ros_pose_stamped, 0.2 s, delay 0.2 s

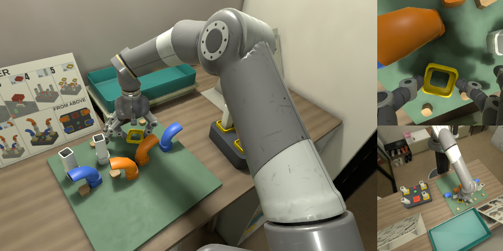R 572 437 56, 0 0 -100, -31 95 0, 57, tips 0 -42 176, 30 102 173, 0 38 178, -30 106 171. Camera -29 191 706, 73 6 -69, 16 -98 8
pose: {position: {x: 0.5721, y: 0.4367, z: 0.0558}, orientation: {x: 0.159, y: -0.987, z: -0.002, w: 0.000}}
gripper: {position: 0.0569}
thumb: {thumb_x: 0.0000, thumb_y: -0.0422, thumb_z: 0.1757}
index: {index_x: 0.0303, index_y: 0.1024, index_z: 0.1726}
middle: {middle_x: 0.0000, middle_y: 0.0380, middle_z: 0.1777}
ring: {ring_x: -0.0303, ring_y: 0.1061, ring_z: 0.1713}

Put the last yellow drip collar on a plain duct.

pose: {position: {x: 0.5817, y: 0.4163, z: 0.1312}, orientation: {x: 0.145, y: -0.989, z: -0.003, w: 0.001}}
gripper: {position: 0.0422}
thumb: {thumb_x: 0.0000, thumb_y: -0.0363, thumb_z: 0.1747}
index: {index_x: 0.0303, index_y: 0.0946, index_z: 0.1763}
middle: {middle_x: 0.0000, middle_y: 0.0294, middle_z: 0.1762}
ring: {ring_x: -0.0303, ring_y: 0.0988, ring_z: 0.1747}
